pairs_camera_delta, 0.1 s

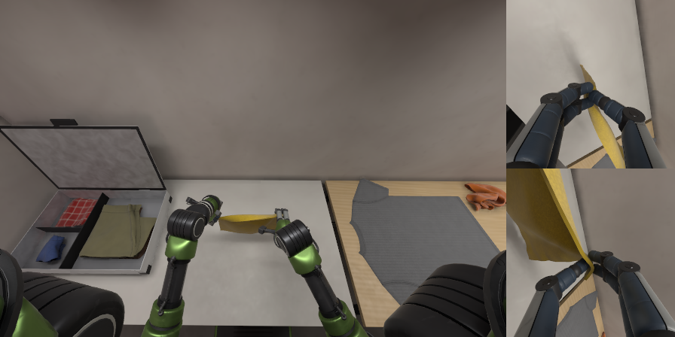R 102 179 738, 1 -32 95, 9 -94 -32, 0, tips 0 -9 146, 12 5 147, -12 7 148. L -145 178 739, 0 39 92, 45 -82 35, 0, tips 0 6 144, 12 -5 147, -12 -1 144. Base. Head 0 52. Camera 1003, 0 -62 -79

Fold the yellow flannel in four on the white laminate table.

R: position x=+0 y=+26 z=-3 rotation rx=-1.0 ry=+0.0 rz=+0.0 thumb thumb_x=+0 thumb_y=+21 thumb_z=-12 index index_x=+0 index_y=-17 index_z=-9 middle middle_x=+0 middle_y=-17 middle_z=-8 | L: position x=+0 y=+27 z=+0 rotation rx=-0.1 ry=+0.0 rz=+0.0 thumb thumb_x=+0 thumb_y=-14 thumb_z=-7 index index_x=+0 index_y=+13 index_z=-6 middle middle_x=+0 middle_y=+6 middle_z=-3 | base forward=+0 left=+0 turn_left=+0.0
